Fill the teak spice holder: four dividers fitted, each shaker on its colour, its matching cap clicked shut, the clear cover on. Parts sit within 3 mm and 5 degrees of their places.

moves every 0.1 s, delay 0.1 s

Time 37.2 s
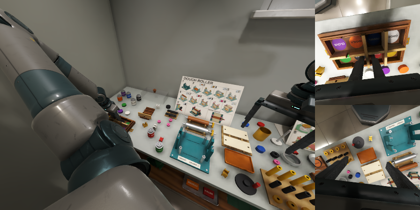C538 R603587312500600500442500581128e632532233 L426644390511597523409500541024e394505338 E555538

L500496498
L500485498
L501472499500501500500
L503464499500506500500
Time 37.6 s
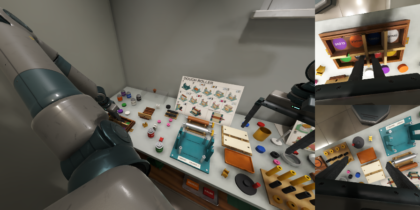C538 R603587311500600500442500581128e633532232 L426642389511597523409500541024e395504337 E555538

L507463500501512500500
L514468500500518500500
L522475501500522500500
L528482502500524500500
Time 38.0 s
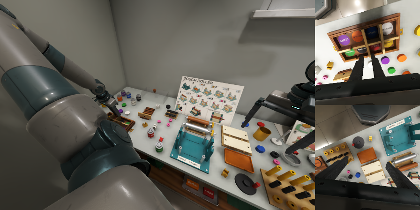C538 R603587312500600500442500581128e632532233 L429630390513597522415500553024e395497331 E555538

L531487503500525500500
L533491504500525499500
L534494504500524499500
L534497504500524499500
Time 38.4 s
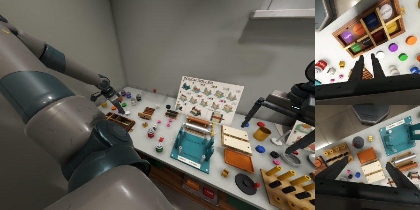C538 R603587312500600500442500581128e632532233 L439627391519597517434500575024e391501329 E555538

L534498504500524500500
L534499504500524500500
L534499503500524500500
L533499503501524500500
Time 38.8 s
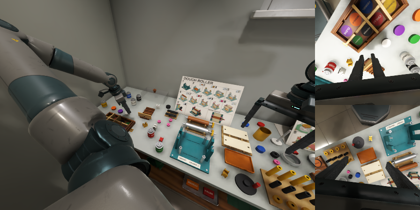C538 R603587312500600500442500581128e632532233 L450626393523597511456500590024e390508334 E555538

L533498504501524500500
L533499504500524499500
L534499504500524499500
L533499504500524499500
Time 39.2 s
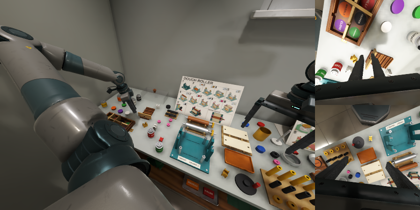C538 R603587311500600500442500581128e632532233 L461626395525597504482500598024e391515341 E555538

L533499503500524500500
L533500503500524500500
L532502503501524500500
L531505503501524500500
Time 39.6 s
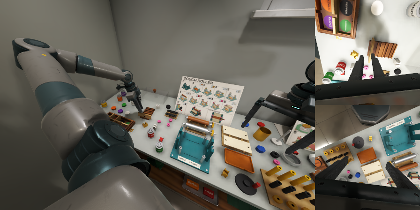C538 R603587311500600500442500581128e632532232 L472627396525597497510501599024e394523349 E555538

L528509503500523500500
L521514501500517500500
L511518500
L504514499
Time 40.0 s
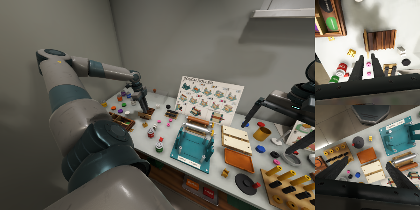C538 R603587311500600500442500581128e632532232 L480630397524597491533501594024e399532357 E555538

hold
hold
hold
hold
L500507499
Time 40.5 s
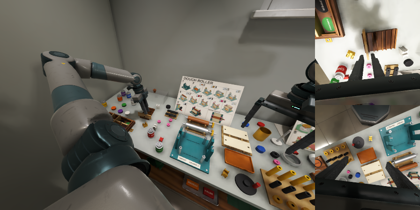C538 R603587311500600500442500581128e632532232 L481633397524597491535500594024e400535359 E555538

L500514499500500499500
L500521498
L500523498
L500521498
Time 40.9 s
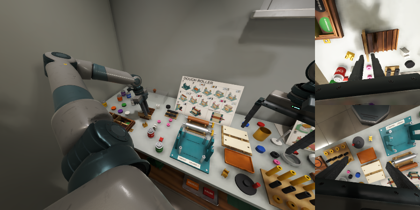C538 R603587311500600500442500581128e632532232 L481637398524597491534500594024e401536360 E555538

L500517499
L500510499
L500504499501500500500
hold
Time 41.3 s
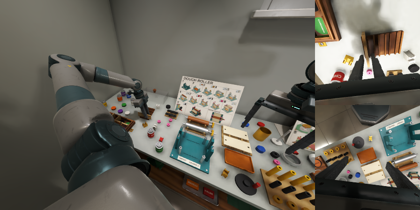C538 R603587311500600500442500581128e632532232 L481644397525596490535500594024e402538361 E555538

hold
hold
L499499499500500500476
hold
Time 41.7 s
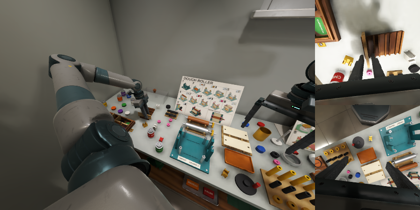C538 R603587311500600500442500581128e632532232 L481644397525597491535500594024e402538361 E555538

hold
L500498499
L500491499
L500478499
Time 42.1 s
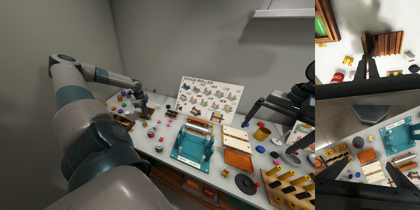C538 R603587311500600500442500581128e632532232 L481644397525597491535500594007e402538361 E555538

L500467499500497500500
L500462499500491499500
L497463497500485499500
L493466497501480499500
